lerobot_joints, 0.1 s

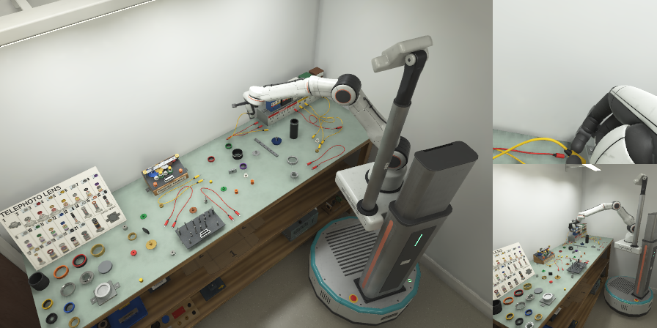R joints -49 37 76 -67 58 68, 657 481 1006, 17 -3 -99, 98 -10 17, 0, tips 25 53 154, 26 79 157, 9 64 89, -15 60 80, -31 59 73. Torso joints 513. Base. Camera -757 816 2110, 68 -14 -72, -27 -96 -7
{"j1.pos": -48.8, "j2.pos": 36.8, "j3.pos": 75.6, "j4.pos": -67.5, "j5.pos": 58.5, "j6.pos": 67.6, "grip.pos": 0, "thumb_x.pos": 24.5, "thumb_y.pos": 52.6, "thumb_z.pos": 154.4, "index_x.pos": 26.2, "index_y.pos": 79.0, "index_z.pos": 156.6, "middle_x.pos": 9.3, "middle_y.pos": 63.6, "middle_z.pos": 89.0, "ring_x.pos": -14.5, "ring_y.pos": 60.2, "ring_z.pos": 79.6, "little_x.pos": -31.1, "little_y.pos": 59.1, "little_z.pos": 72.6, "t1.pos": 513.0, "forward.pos": 0.0, "left.pos": 0.0, "turn_left.pos": 0.0}

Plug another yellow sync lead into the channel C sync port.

{"j1.pos": -49.6, "j2.pos": 34.1, "j3.pos": 73.7, "j4.pos": -67.4, "j5.pos": 57.5, "j6.pos": 68.6, "grip.pos": 0, "thumb_x.pos": 25.4, "thumb_y.pos": 57.9, "thumb_z.pos": 152.3, "index_x.pos": 27.0, "index_y.pos": 75.0, "index_z.pos": 154.4, "middle_x.pos": 9.3, "middle_y.pos": 63.6, "middle_z.pos": 88.9, "ring_x.pos": -14.7, "ring_y.pos": 60.9, "ring_z.pos": 78.9, "little_x.pos": -30.4, "little_y.pos": 59.1, "little_z.pos": 72.6, "t1.pos": 513.1, "forward.pos": 0.0, "left.pos": 0.0, "turn_left.pos": 0.0}
